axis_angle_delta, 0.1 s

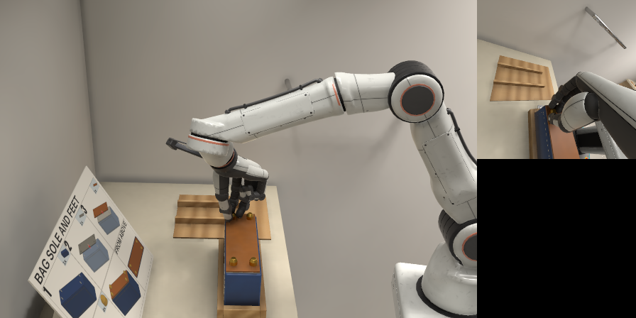R 600 -85 141, 1 0 -100, -42 -91 0, 10, tips 21 51 177, 34 82 178, 8 82 178, -14 58 89, -30 57 80. Base. Camera 432 1058 862, 12 -89 -45, -99 -16 4

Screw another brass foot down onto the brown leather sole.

position: 0.0 0.0 0.1; rotation: -0.01 -0.01 1.00 25.7; gripper: 1.5; thumb: 0.0 -0.3 0.0; index: 0.0 0.3 0.0; middle: 0.0 0.4 0.0; ring: 0.0 0.0 0.0; little: 0.0 0.0 0.0
base: 0.0 0.0 0.0
